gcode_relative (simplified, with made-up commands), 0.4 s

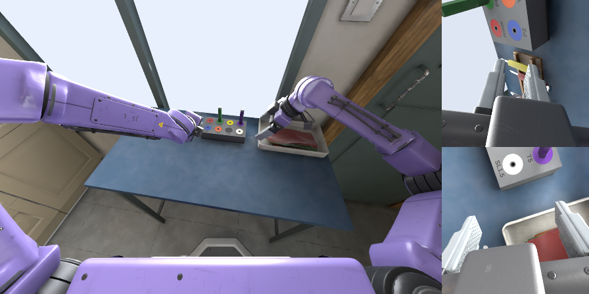R 545 -163 109, 23 44 -87, 94 -32 9, 93. L 555 96 102, 72 -10 -68, -57 47 -68, 26. Base. Head 0 52. Camera 125 0 518, 62 0 -79, 0 -100 0

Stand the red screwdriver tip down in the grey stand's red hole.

T2 G91 G1 X4.1 Y18.4 Z-6.6 A10.4 B-1.3 C-10.4 S25.9
